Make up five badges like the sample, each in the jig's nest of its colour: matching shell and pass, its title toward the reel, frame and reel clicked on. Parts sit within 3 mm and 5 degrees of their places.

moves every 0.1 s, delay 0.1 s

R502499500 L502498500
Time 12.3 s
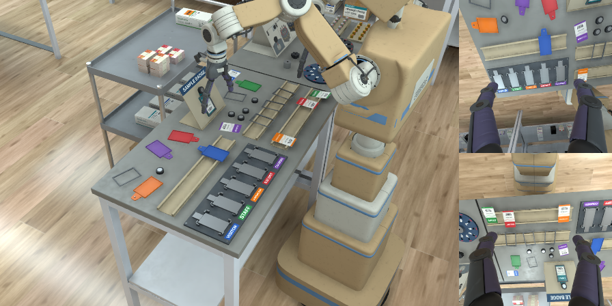C542 R573731634500600500443500418126t500426646i500574647e613648672 L489721567500600500557500582126t500575646i500426647e546643574

R502496500e496503502 L502495500e495503502
R502489500e490505505 L502488500e492503507
R502481501e488503506 L502481500e490499509
R502477501e490496504 L502477500e492491505
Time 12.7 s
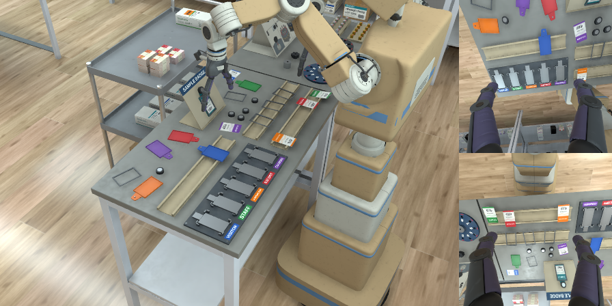C542 R573728634500600500443500418126t500426646i500574647e611649673 L489718567500600500557500582126t500575646i500426647e545644575

R502478500e494488501 L502478500e494485501
R503485499e497488499 L503484500e496487499
hold
R502498501
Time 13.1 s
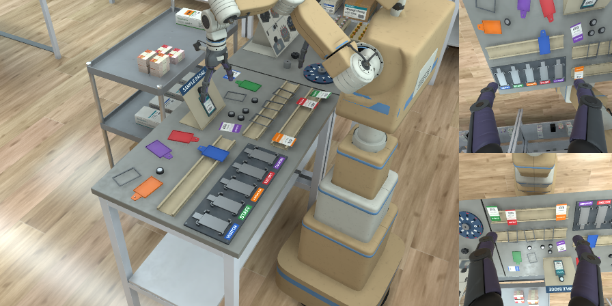C542 R573721634500600500443500418126t500426646i500574647e609645674 L490710567500600500557500582126t500575646i500426647e543638577

hold
hold
hold
R507499509e505496509 L502502501500495500500t500492500i500508500e499499499
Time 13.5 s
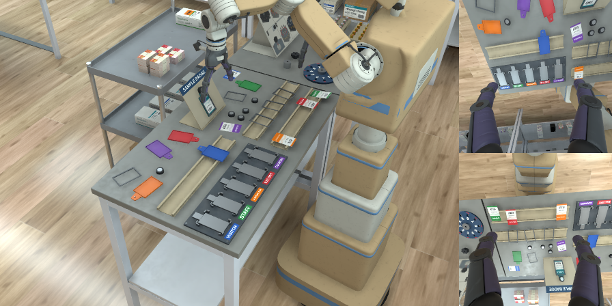C542 R573721635500600500443500418126t500426646i500574647e609645674 L489710567500600500557500582126t500575646i500426647e543638577

R513499520e512492520 L501508502500488500500t500488500i500512500e501498499
R520499534e522486531 L502514505500480500500t500489500i500511500e501498499
R526499544e532482537 L502519506500474500500t500492500i500511500e500501501
R531498552e540480540 L501522507500470501500t500494500i500511500e498505504
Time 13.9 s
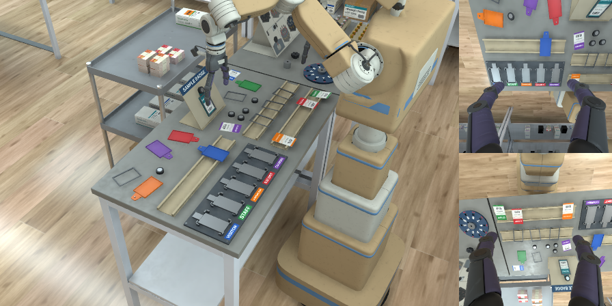C542 R578721645500600500443500418126t500426646i500574647e613642682 L489715568501600500539500592107t500562646i500438647e543637577

R532498555e541489541 L500523507499468501500t500495500i500511500e496511507
R533498557e542497543 L500524507499466501500t500494500i500511500e494513508
R533499558e544499537 L500525507500466501500t500493500i500511500
R533499558e548497531 L500525507500466501500t500493500i500511500
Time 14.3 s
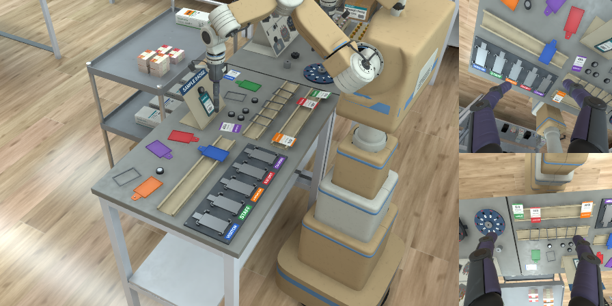C542 R592721671499600500443499418126t500426646i500574647e635636703 L488727572500600500487500599083t500553646i500454647e542641580

R534499558e548501528 L500525506500466500500t500492500i500504500
R533498556e546504524 L500524506500467500500t500492500i500505500
R532498556e544503517 L500525506500467501500t500492500i500504500
R530499553e539504512 L500525506500466501500t500492500e494516507
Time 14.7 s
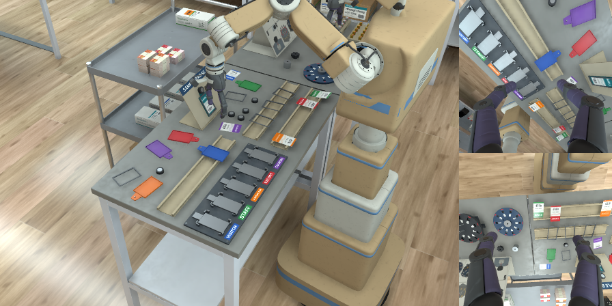C542 R604721692499600499443499418126t500426646i500574647e651637712 L488737574501600500447501585068t500544646i500460647e540644581

R527499547501500500500e531507510 L500525506500466501500t500499499i500508499e493518507
R520498535 L499525506500467501500t500489498i500521496e492521508
R513498524 L499525506500466501500t500495499i500506499e492521507
R506498511 L499525506500466500500t500499501i500493501e493522506
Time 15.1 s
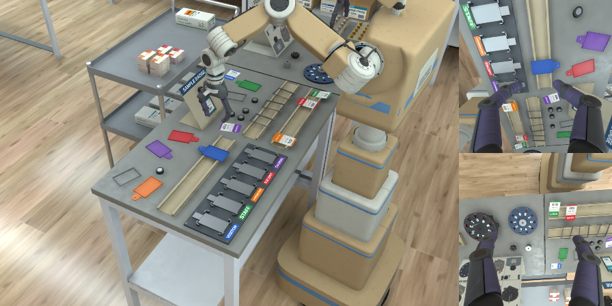C542 R613721709499600499444498417126t500426646i500574647e667640717 L487748577500600499414501551045t500535645i500474645e538651583

R502498503 L499525505500466500500t500504501i500488502e493522504
L499525505500466501500e493523504
L499525506501466501500e494522504
L499525506501466501500e494522503
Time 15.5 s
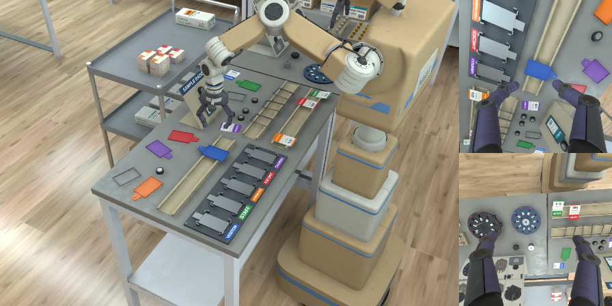C542 R614721711499600500443499418126t500426646i500574647e668641718 L486759580500600499400500503057t500538646i500464647e535660586

L499525506500467500500e494524502
L499525506500467500500e494525501
L499525505500466500500e495526501
L499525505500466501500e496526501
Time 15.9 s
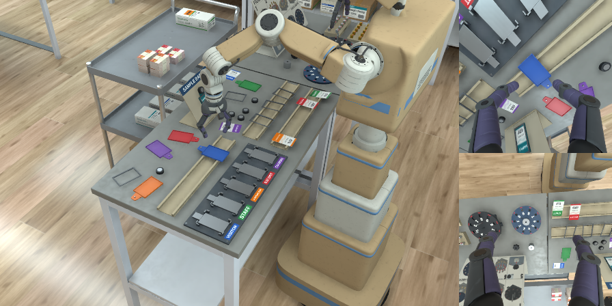C542 R614721711499600500443500418126t500426646i500574647e668640718 L486770583501600499410500457058t500538646i500463647e533669587

L500524505500467501500e497525500
L500522506501469501500e497524499
L500521504501472500500e495522495
L500519502501479500500e496519494
